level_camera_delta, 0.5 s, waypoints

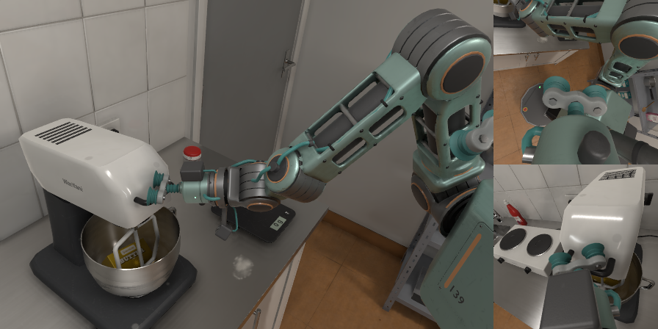R -114 433 515, -98 20 7, 8 1 100, 40. L 266 170 339, -8 73 68, 81 -35 47, 40. Camera 785, 7 57 82, 99 -12 0

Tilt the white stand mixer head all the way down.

R511548493500498496500 L500500499
